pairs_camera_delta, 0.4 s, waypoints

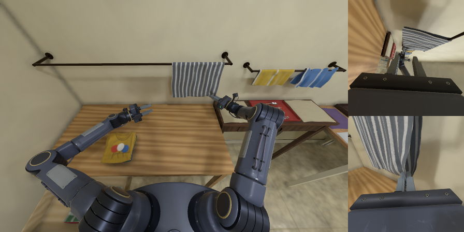R 283 -147 859, -67 -54 50, 74 -48 47, 2. L -158 -52 763, 85 -36 37, -4 -76 -65, 33. Base. Head 0 49. Camera 1597, 0 -66 -75

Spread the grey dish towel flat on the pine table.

R: position x=+2 y=+13 z=-18 rotation rx=-1.9 ry=-1.7 rz=-1.4 grip=-2 | L: position x=+0 y=+0 z=+0 | base forward=+0 left=+0 turn_left=+0.0 | head pan=-0.1 tilt=+0.0
